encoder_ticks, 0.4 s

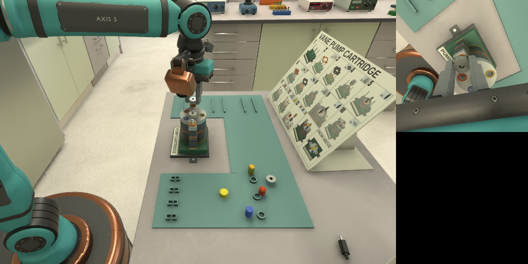R joints -22 -3 101 0 82 132, 587 211 128, 0 0 -100, 94 -34 0, 23. Camera 609 -406 496, -1 78 -63, 100 0 -1
1797,2015,3192,2045,2984,3551,23

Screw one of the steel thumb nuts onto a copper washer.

1797,2016,3194,2046,2984,3975,33
